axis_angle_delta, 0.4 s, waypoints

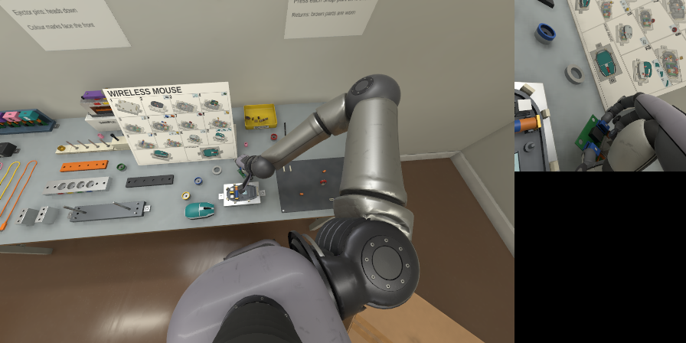R 425 -80 43, 1 0 -100, 95 32 0, 24, tips 14 14 91, 14 64 91, 6 37 58, -8 35 52. Base. Head -20 64. Camera 110 -23 685, 42 -15 -90, -34 -94 0

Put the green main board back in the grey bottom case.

position: -4.3 1.2 0.6; rotation: 0.01 0.00 -1.00 19.1; gripper: 0.9; thumb: 0.0 1.1 -0.3; index: 0.1 -1.1 -0.4; middle: 0.0 0.0 -0.2; ring: 0.0 0.0 -0.1
base: 0.0 0.0 0.0
